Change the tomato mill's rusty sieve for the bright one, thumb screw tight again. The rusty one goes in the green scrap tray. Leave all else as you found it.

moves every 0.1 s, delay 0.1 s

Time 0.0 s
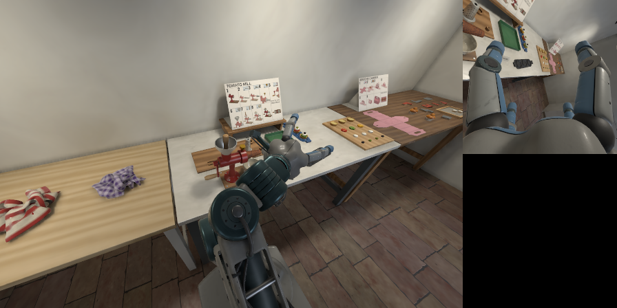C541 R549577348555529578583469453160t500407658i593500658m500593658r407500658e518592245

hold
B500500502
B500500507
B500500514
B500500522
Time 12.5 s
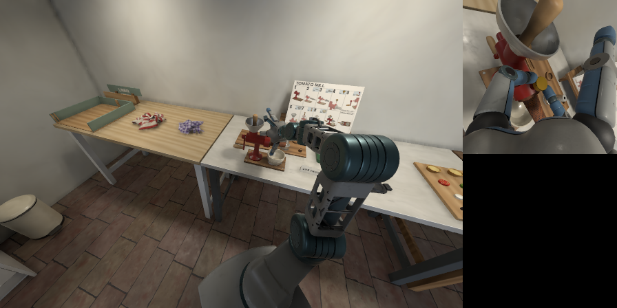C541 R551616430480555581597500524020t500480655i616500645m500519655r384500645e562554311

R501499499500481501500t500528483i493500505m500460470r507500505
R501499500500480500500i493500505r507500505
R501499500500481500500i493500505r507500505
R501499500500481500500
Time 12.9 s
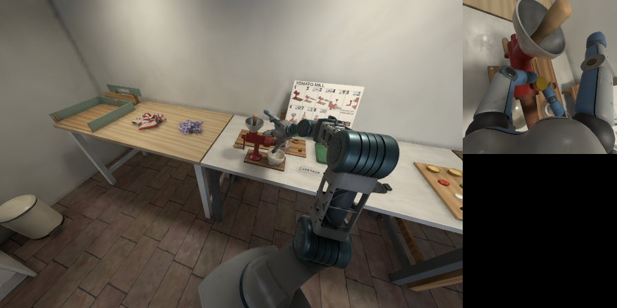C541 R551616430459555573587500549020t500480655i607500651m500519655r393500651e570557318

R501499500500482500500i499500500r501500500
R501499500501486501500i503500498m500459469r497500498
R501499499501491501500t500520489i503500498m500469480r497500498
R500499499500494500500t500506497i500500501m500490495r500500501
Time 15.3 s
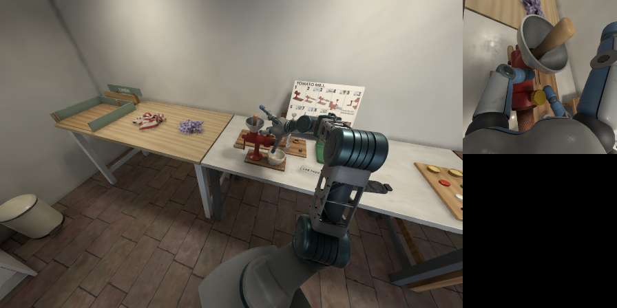C541 R549615435454555570584500555026t500474657i624500638m500519655r376500638e572559324

R526500500m500507502
R523500496
R523500492m500505502
R522501487t500511497
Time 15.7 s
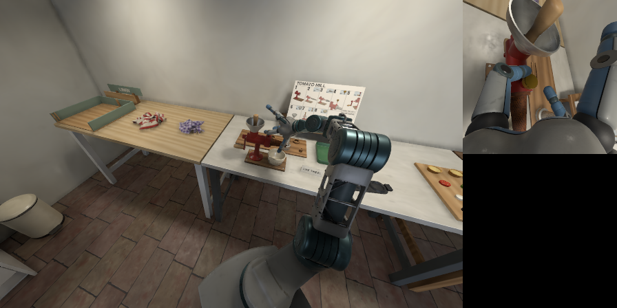C541 R557615433453554570583501556045t500461661i624500638m500525657r376500638e576560324

R517501486t500517495
R509501487t500520494
R495501488t500519494
R477501487t500512496
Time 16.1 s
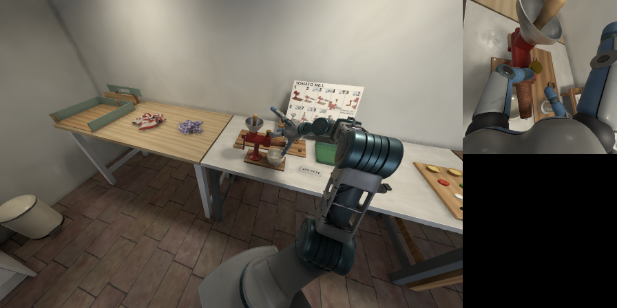C541 R559615427454554570584500555029t500479655i624500638m500526658r376500638e575558318

R467500486t500498501
R469499492t500493503
R476500501t500492503
R478500509
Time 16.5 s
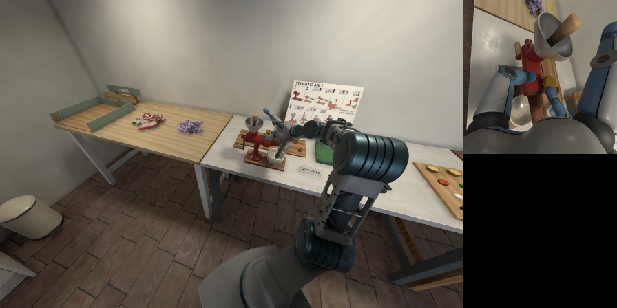C541 R548615424455554571585500553038t500475657i624500638m500532659r376500638e569555314

R478500515m500493498
R480500520m500490498
R485501521m500483496
R500501518m500479495
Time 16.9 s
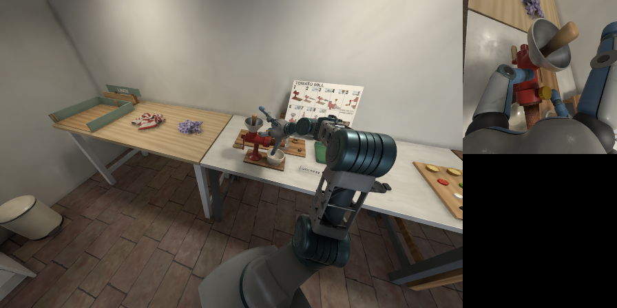C541 R544615431455555570584500554042t500474658i624500638m500535660r376500638e568557319

R514500515m500482495e511510517
R522500512m500491497
R525500508m500502501
R524500503m500507502
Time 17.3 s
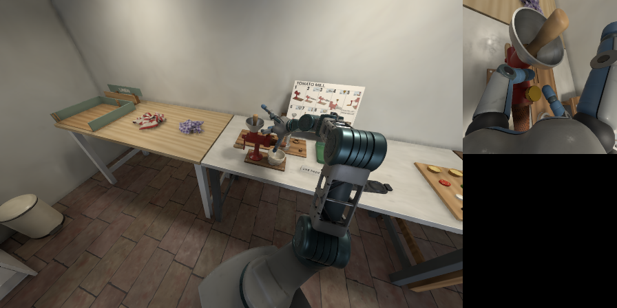C541 R552615436454555570584500555027t500474658i624500638m500520656r376500638e573560326

R522500498
R520500492
R520501486t500508497
R516501481t500513495
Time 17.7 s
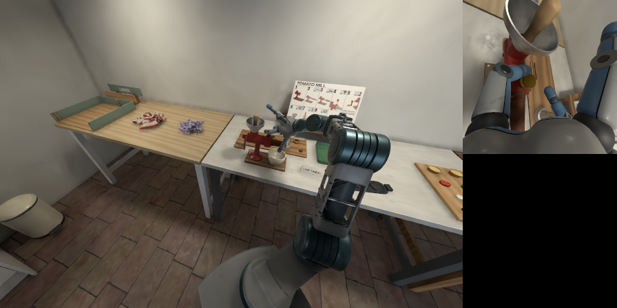C541 R557614434453554570583500556046t500461661i624500638m500526657r376500638e576560324

R511501480t500518494
R501501482t500520494
R488500485t500514495
R477500488t500501500
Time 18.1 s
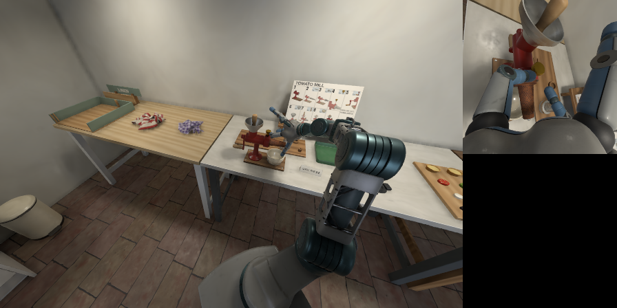C541 R556615426454554570584500555027t500480655i624500638m500526657r376500638e574558317

R476500492t500494502
R476500497t500493503
R478500502
R478500508t500498501
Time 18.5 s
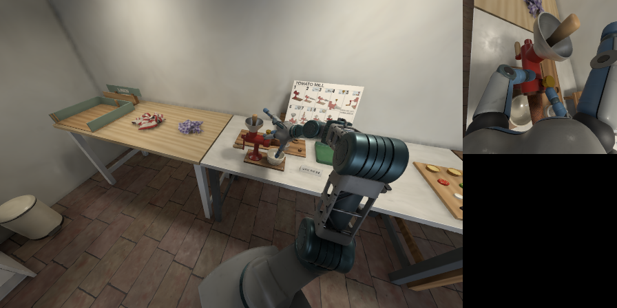C541 R548615424455554571585500553039t500474657i624500638m500533659r376500638e569555314

R478500515m500492498
R480500521m500490498
R485501522m500483496
R500501518m500479495
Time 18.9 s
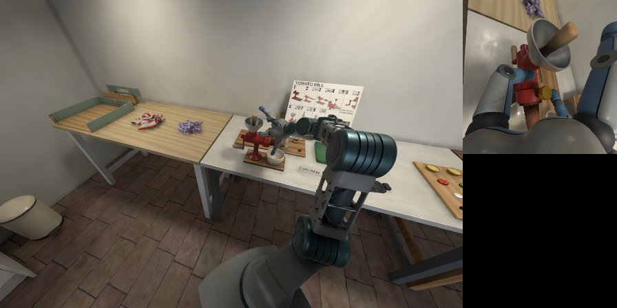C541 R544615431455555570584500554042t500474657i624500638m500535660r376500638e568557319

R514500515m500482495
R523500512m500492497
R525500508m500503501
R524500502m500507502
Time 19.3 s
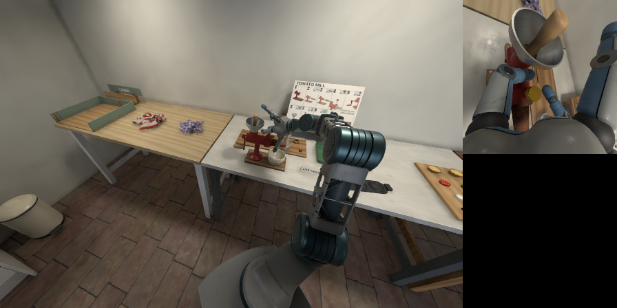C541 R552615436454555570584500555027t500474657i624500638m500520655r376500638e572560326

R521499498
R520500492
R520500486t500508497e510500487
R517501481t500513496
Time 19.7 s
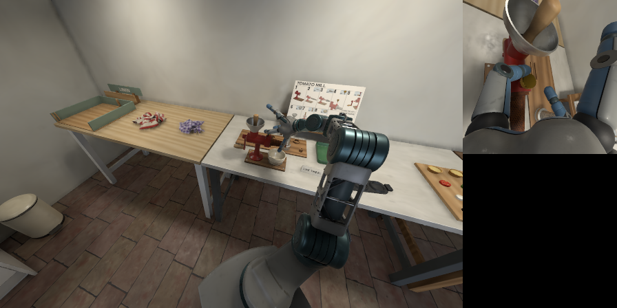C541 R557614434453554570583500556046t500461661i624500638m500526657r376500638e576560324

R512501480t500518494
R502501482t500520493
R490500485t500515495
R487500490t500501500
